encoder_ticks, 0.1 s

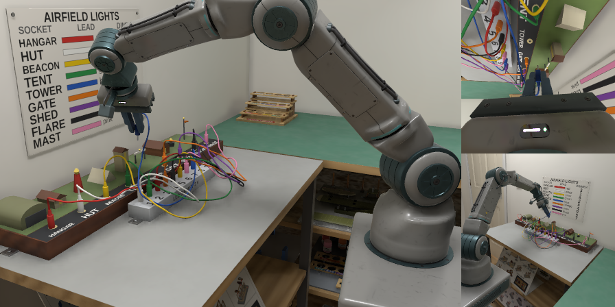R joints -25 39 -28 73 -18 67 88, 678 -28 161, 13 -55 -83, 98 22 0, 11. Torso joints 391. Base. Camera 138 847 426, 31 -90 -31, -94 -33 0
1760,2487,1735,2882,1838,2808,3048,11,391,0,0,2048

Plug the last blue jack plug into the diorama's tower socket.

1729,2512,1710,2958,1796,2720,3103,0,391,0,0,2048
